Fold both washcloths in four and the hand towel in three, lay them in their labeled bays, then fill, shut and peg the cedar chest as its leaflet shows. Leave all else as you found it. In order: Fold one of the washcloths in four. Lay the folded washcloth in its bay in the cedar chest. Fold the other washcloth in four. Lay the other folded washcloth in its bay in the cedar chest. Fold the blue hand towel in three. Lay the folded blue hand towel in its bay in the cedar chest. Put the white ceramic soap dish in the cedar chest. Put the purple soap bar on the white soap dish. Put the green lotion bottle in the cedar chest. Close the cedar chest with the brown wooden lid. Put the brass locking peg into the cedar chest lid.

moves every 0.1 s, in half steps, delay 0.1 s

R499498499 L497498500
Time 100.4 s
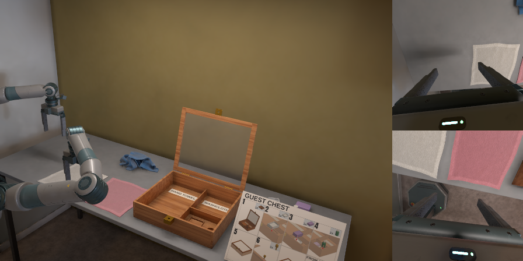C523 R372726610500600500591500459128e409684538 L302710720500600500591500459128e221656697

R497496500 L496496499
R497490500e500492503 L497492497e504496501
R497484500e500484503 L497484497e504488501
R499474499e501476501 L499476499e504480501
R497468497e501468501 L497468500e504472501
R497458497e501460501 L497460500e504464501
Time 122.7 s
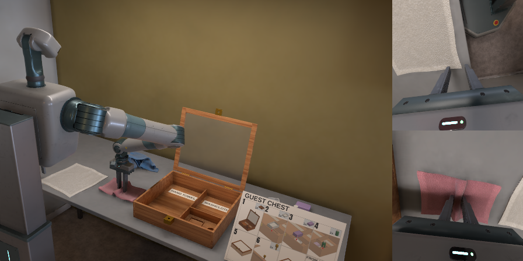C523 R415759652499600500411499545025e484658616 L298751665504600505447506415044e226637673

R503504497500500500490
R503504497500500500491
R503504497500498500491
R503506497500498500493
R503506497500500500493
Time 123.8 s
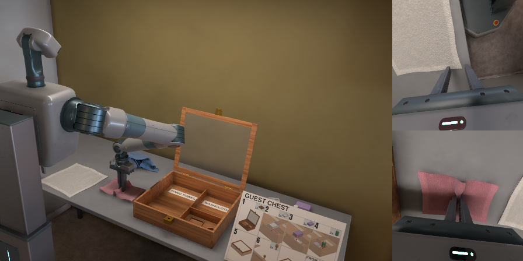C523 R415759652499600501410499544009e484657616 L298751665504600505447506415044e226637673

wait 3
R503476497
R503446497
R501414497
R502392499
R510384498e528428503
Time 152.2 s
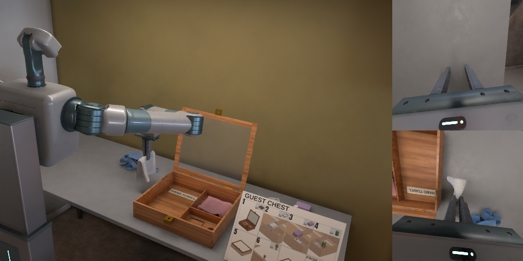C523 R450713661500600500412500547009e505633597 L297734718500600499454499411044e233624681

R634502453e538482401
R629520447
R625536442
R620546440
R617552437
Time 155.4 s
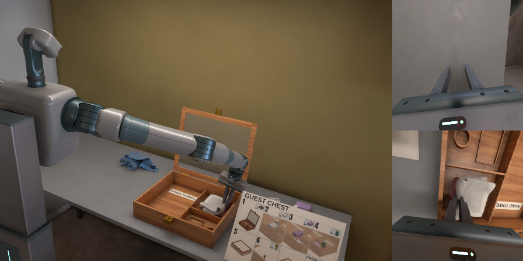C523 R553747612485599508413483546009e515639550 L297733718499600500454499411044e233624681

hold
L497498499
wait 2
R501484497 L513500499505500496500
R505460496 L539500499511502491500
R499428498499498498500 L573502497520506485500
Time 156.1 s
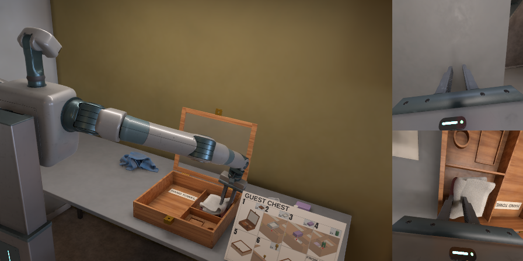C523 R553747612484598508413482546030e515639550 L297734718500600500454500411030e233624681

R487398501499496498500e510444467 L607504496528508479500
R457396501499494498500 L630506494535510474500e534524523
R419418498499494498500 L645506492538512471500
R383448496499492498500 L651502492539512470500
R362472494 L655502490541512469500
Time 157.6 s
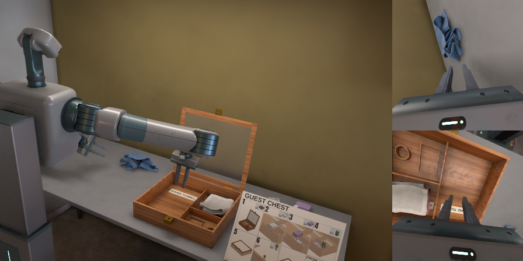C523 R492726621488599505407487535030e516629540 L381735715555559559463580454030e266663688

R393498600499492498500 L625514507533508475500e591586470
R393496600 L598528521522506484500
R396498603499492498500 L566530526
R400500606499494498500e469530642 L533522521
R410506615501492497500e461526643
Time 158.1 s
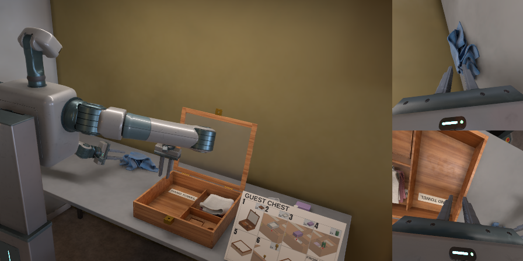C523 R471726641489599503405488530030e514636566 L405738716565538566474593473030e284679683

R421510621501492497500e452524642
R437518627501492497500e445524637
R452524632501494497500
R471532634501494497500
R485536637501494497500 L498498501
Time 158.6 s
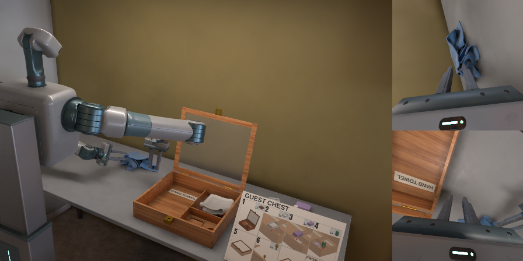C523 R456729666490599502404490525030e505641594 L407740718566537566474593473030e285680683

R496540637501492497500
R503540638501492497500
R505544635501494497500
R506550630503494497500
R504560607503494497500
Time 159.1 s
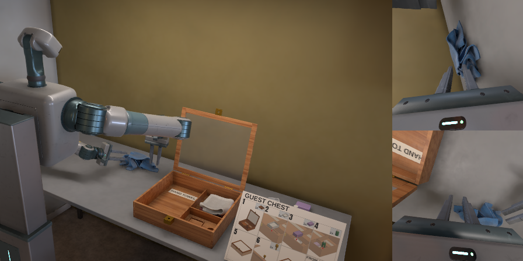C523 R454737695491600501403491521030e488647617 L407740718565537566474593473030e285680683

R505572572
R505564537
R504544514
hold
hold
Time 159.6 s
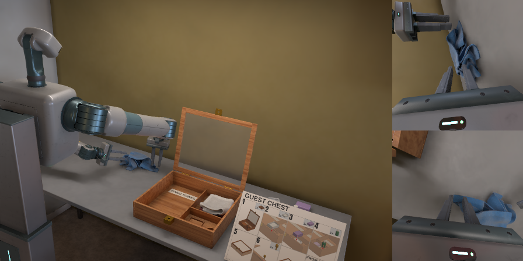C523 R454750710492600501402492518030e473654629 L407740718565537566474593473030e285680683

hold
hold
hold
hold
R502512495499500498514 L512504508
R503526492499498498500 L525510518503500501500
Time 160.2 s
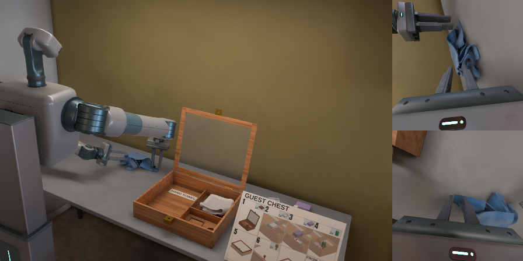C523 R455751710492600502402492518030e472654629 L407740718565537566474593473030e285680683

R503538492 L533514525
R502538495 L534516529
R500536496 L532514528
R498532496 L529514527
R498522496 L520508517
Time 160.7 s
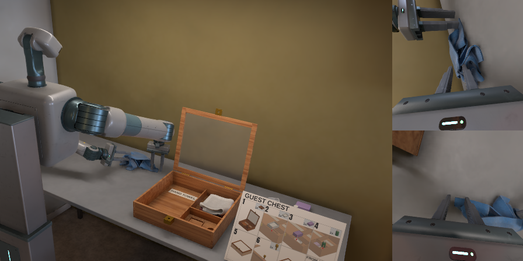C523 R455758709493600501402493517044e469658630 L412743723565537566474593474030e291681683

hold
R499502498
hold
hold
R498500496500500500460 L500500500500500500470
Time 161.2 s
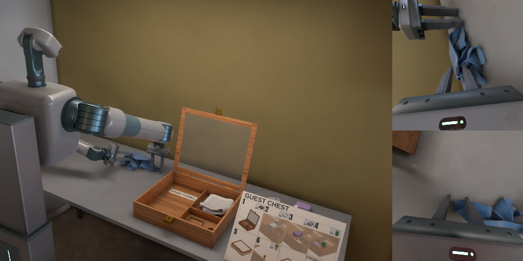C523 R455760709493600501402493517044e468659630 L415744725565537566474593474030e294682682

R498500496500500500460
R498500496500500500473
L499498498
hold
hold
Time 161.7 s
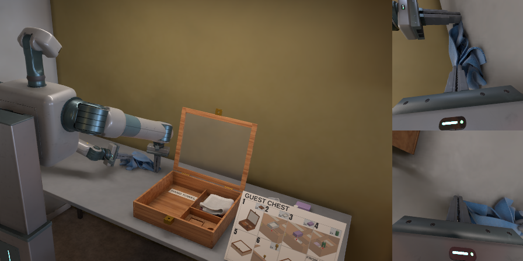C523 R455760709493600501402493517004e468659630 L415744726565537566474593474002e295682682

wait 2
R502474495499488498500 L495480504488498503500e501468523
R507444495499476498500 L491460510479498507500e495438544
R509410496501464497500 L488438514468500512500e493402564
R509388496501458497500 L487428514460500513500
R508378494501454497500 L485420515456500514500
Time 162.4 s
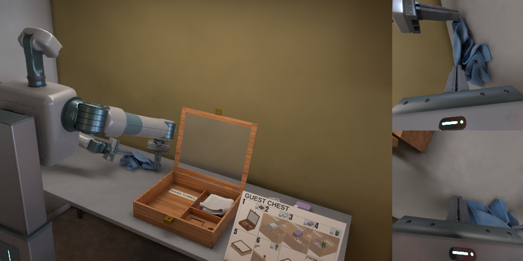C523 R456752709494600501400494504004e471655629 L414738728563547562470588463002e294674688

R508376494499452498500 L484416513452500516500
R508376494499450498500 L481416512452502516500
R508376494500450500500 L483414512452502516500
R508376494502452499500 L482414510452500516500
R508374494501452497500 L484408509454500515500
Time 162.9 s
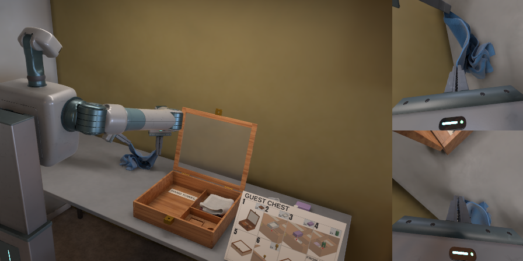C523 R458727709496600500405496470004e480641628 L411722731558570543462569438002e292647700

R508370494501456497500 L484398509456498514500e525342524
R508366494499460498500e512424503 L485384511460498513500
R508362494499464498500 L486370513463498511500
R507358495499466498500 L486362513467500510500
R507356495499466498500 L487358510469500509500
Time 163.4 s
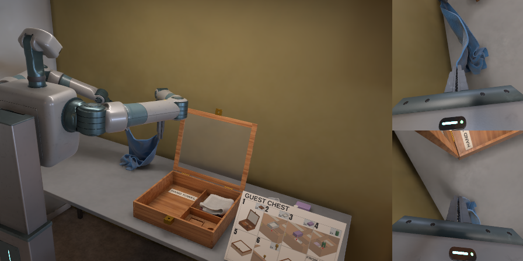C523 R460700708497600500417498444004e486626626 L408700734550584522457546422002e295616705

R505354496499466498500 L488356507469500509500
R505354496499468498500 L489354505469500509500e515444496
R507354495501468497500 L489354505467502510500e528446494
R505354496502468499500 L489354505469502509500e537450495
R507354495502468499500 L491354504469500509500e547450493
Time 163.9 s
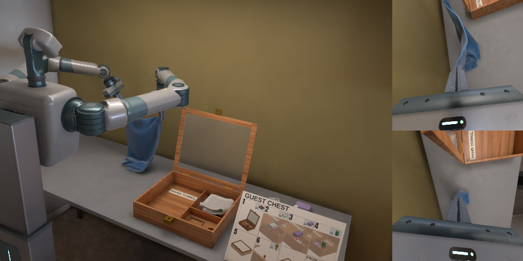C523 R462668708499600500434499425004e486607626 L405669737544590501455523414002e296599704

R505356496499468498500 L491352504469500509500e557452491
R505360496499470498500 L489356505472500510500e570452490
R505376496499472498500 L489372505473500509500e572458486
R505398496501478497500 L491396504479500507500e569466488
R502434495501484497500 L496434500486500504500
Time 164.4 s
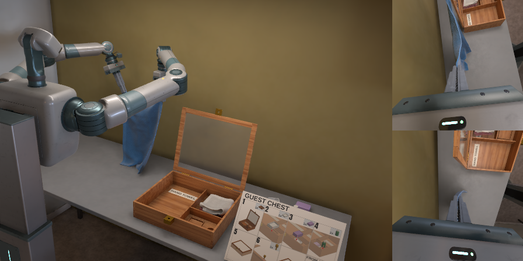C523 R463643708499600500449500414004e484595626 L403643739539591484454504411002e304591702

R498464496 L497464499
R498486496 L497488497
hold
hold
hold
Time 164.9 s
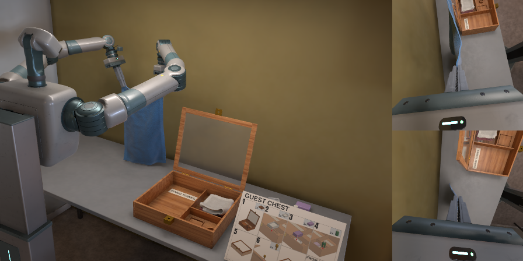C523 R463637707500600500453500411004e482591626 L403637739538591481454500411002e309588701

hold
hold
L496498495
R497498497
hold
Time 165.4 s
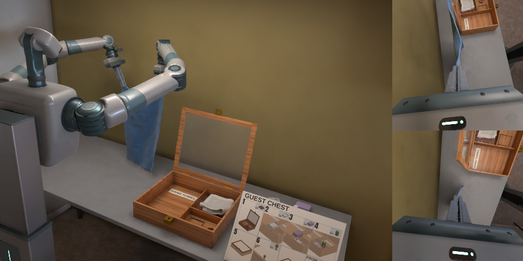C523 R463637707500600500453500412004e482590626 L403637739538591481454500411002e309588701

hold
L498498496
hold
hold
hold
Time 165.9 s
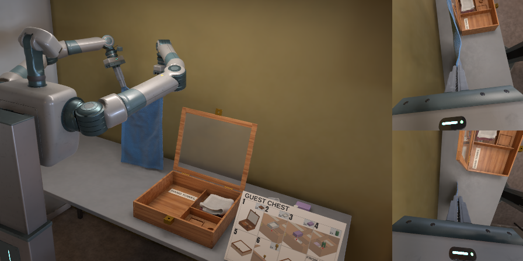C523 R463637707500600500453500412004e482591626 L403637739538591481454500411002e308588701

hold
hold
hold
hold
hold
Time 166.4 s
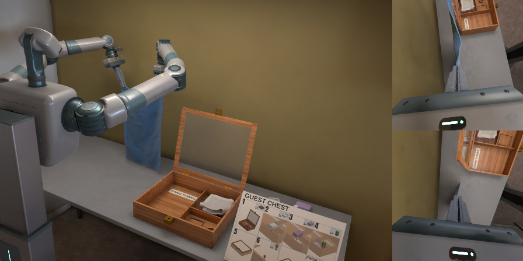C523 R463637707500600500453500412004e482591626 L403637739538591481454500411002e308588701

R486508473e512496486 L486510473
R473520448e530496468 L473522448
R461534423499500503500e544502455 L461534423498500501500
R452540408e550518450 L452540409
R449548400e550528450 L449548402
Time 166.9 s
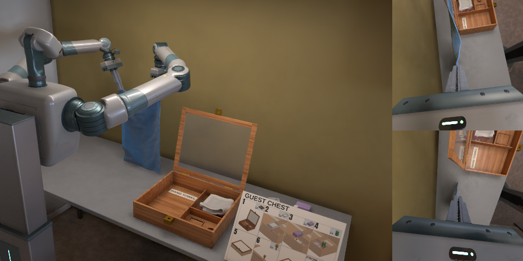C523 R459641700501600500453501412004e486590621 L399641731538591481454500411002e301588702

R448556398499498503500e546532454 L449556400
R449564400 L448562398
R449570400 L447568401
R447576401 L447574401e435526495
R448582403 L448582403e441528495
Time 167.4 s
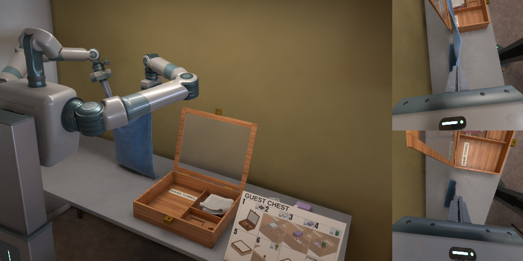C523 R449654680500600501454500411004e496595611 L389654712538591481454500411002e282591701

R450590404 L451590406e450532495
R452598408 L452598408e455538496
R455602410 L453602411
R454604413e514572487 L455602410
R454604413e512570488 L454604413
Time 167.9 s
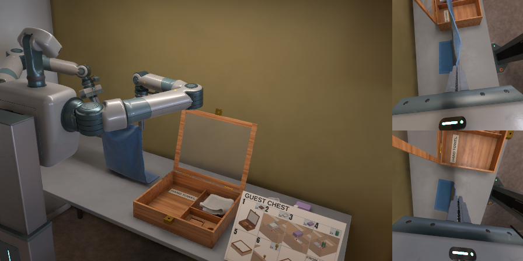C523 R439673661500600500454500411004e502604605 L379673693537591480454500411002e270597700

R453604411e509570492 L455604410
R453604411 L453604411
R454602413 L455604410
R454604413 L453604411
R456604412 L456604412
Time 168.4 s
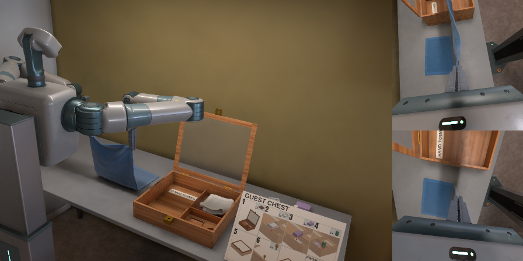C523 R430695644500600500454500411004e504618603 L370695676538591480454500411002e264607699

R456604412 L454604413
R455604415 L457602414e496574495
R458602422e485582500 L460602421499500503500
R465600434496500502500 L465600434497500503500
R477598456493500505500 L476600454493500505500
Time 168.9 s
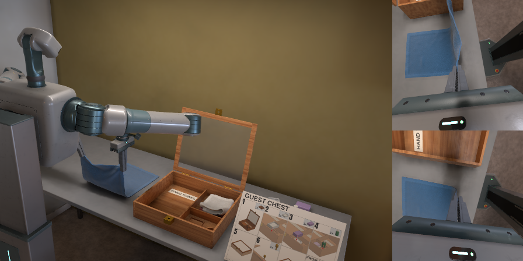C523 R421716627500600500454500411004e502636602 L361716659537591480454499411002e261622698

R491596478490500507500 L489596479491500504500
R509584516490500507500 L509584516487500506500
R527568547488500507500 L525570548488500507500
R540554572488500507500 L540554574488500507500
R544548583488498507500e494494516 L544546583488500507500
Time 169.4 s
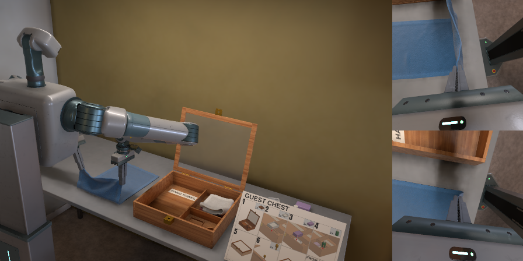C523 R422735630495599491454490412004e500647600 L362736661533590472454490412002e268633699

R544544581490498507500 L544542583488500507500
R539544577490500507500 L541542576489500505500
R536546569492500506500 L536546569491500504500
R534548564491500504500 L534550564491498504500
R531550556491500504500 L531550556491498504500e552544499
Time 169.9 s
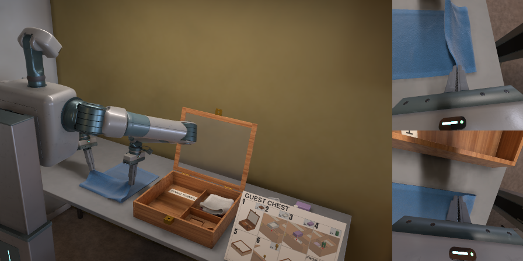C523 R430744644491598484455481413004e498647604 L370744676529589465454481413002e278637701

R526550550491500504500 L528550549491498504500
R523550543492500506500 L523550543493500505500
R518546538493500505500 L519548535493500505500
R513532525 L514532522
R506518513498500501500
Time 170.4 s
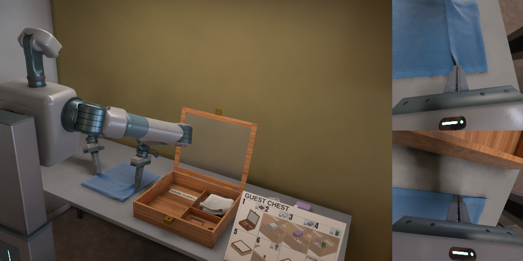C523 R435755654487597477455474414004e493652609 L375755686526588460455474414002e287646700

L502504504
hold
hold
hold
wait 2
R500498500 L498498501
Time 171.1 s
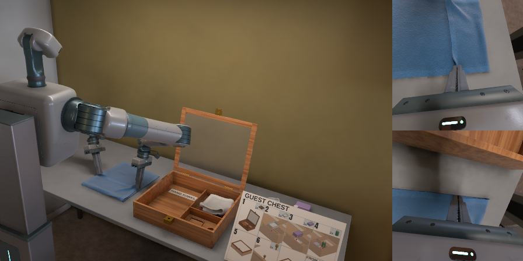C523 R436756655487597477455474414004e491654610 L376756687526588460455474414002e289648700

hold
hold
L500498500
hold
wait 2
R499498498500500500540 L499498498500500500540
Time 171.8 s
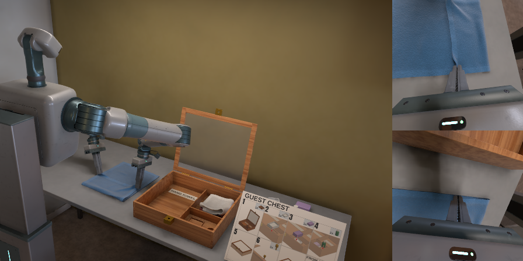C523 R436756656487597477455474414004e491654610 L376756687526588460455474414002e289648700

L499498498500500500540
L499498498500500500539
hold
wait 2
R504490505 L504490505
R513476520 L513474520
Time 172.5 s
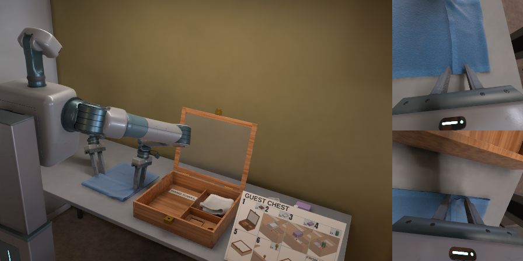C523 R436756656487597477455474414044e491654610 L376756687526588460455474414044e289648700

R522458536502500499500 L524456540506502504500
R528444549507502495500 L531446556514506512500e557450517
R535450566510504493500 L543454575523508518500e588444517
R546472587512504493500 L556474596529510522500e615458509
R555494603514504492500 L566494609529510522500e636480498
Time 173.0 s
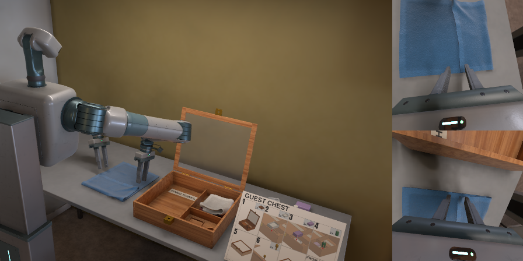C523 R440749663489597480454477414044e492649612 L380749696521591464454477414044e296642702

R559508612514504492500 L572506617529510522500e650498486
R560514616516506491500 L574510621531510522500e658510474
R556518611516506491500 L574512621532510523500e666522455
R550526596514504492500 L565520605530510520500
R538536573510502493500 L551532585524508516500
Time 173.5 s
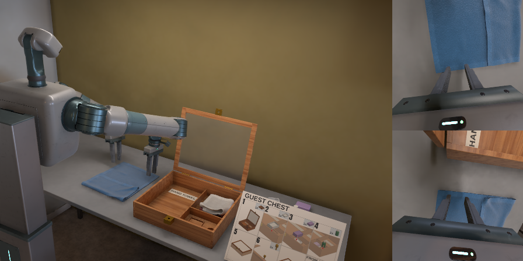C523 R452750686493599489450487414044e485648620 L395750719504598482451486414044e325640699

R525546548507502495500 L533544556517504510500
R511554526 L518556532511502506500
R505548511 L506552515
hold
L497514499
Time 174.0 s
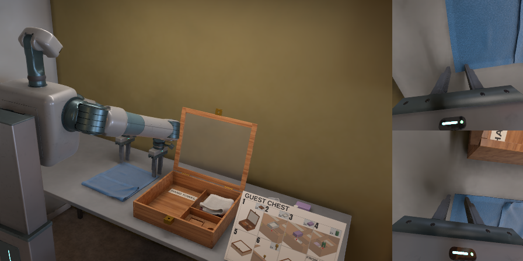C523 R457759696496600493448492415044e477654625 L403759732496600493449492414044e347652688

hold
hold
hold
R497502497500500500460 L496502495500500500460
R497502497500500500460 L496502495500500500460
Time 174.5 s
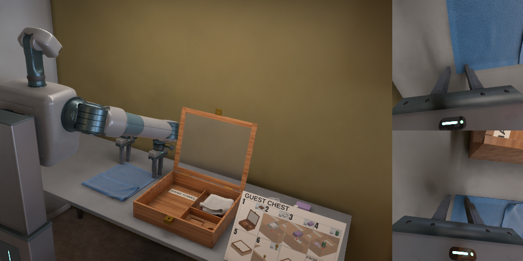C523 R458760696496600494448493415044e476655626 L403760732496600494449493414044e348653686

R499500498500500500474 L496502495500500500460
hold
R499502498
L496502495500500500461
L496502495
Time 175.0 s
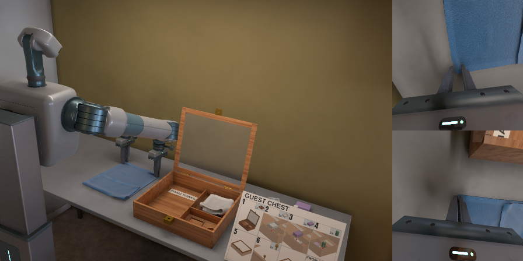C523 R457760696496600493448492415004e476655626 L403760732496600494449492414009e349654685

hold
hold
hold
R494486492504500498500 L491486489502500499500
R490470482 L488468481504500498500
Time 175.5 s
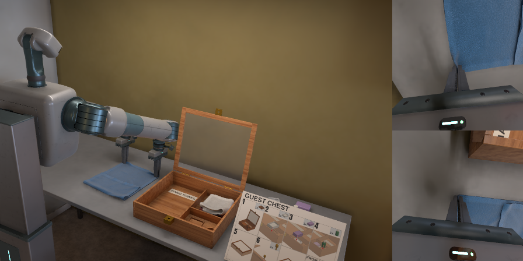C523 R457760696496600493448492415004e476655626 L403760732496600494449493414004e348653686

R485452474505498496500 L482450473505500496500e431432558
R479434466507500495500 L475430463505500496500e427414557
R473422457508500494500 L470416454507500495500e425402554
R470416445509500496500 L465410443507500495500e422398546
R464414437511500495500 L458408433508500492500e420396541
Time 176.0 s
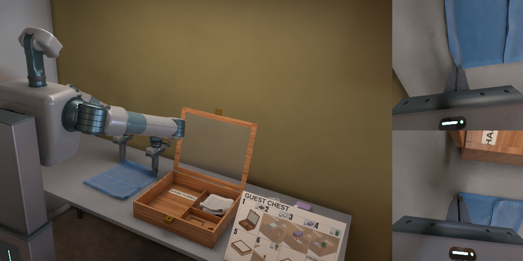C523 R454751691499600498448497414004e485649621 L400751727498600498449497414004e335639697

R458418427510500493500 L454412422509500492500
R454422422512500493500 L445418413509500492500
R450434413512500493500e535464465 L440430406512500493500e417440520
R447448407512500493500 L438444400512500493500
R443468403512500493500 L436464397512500493500
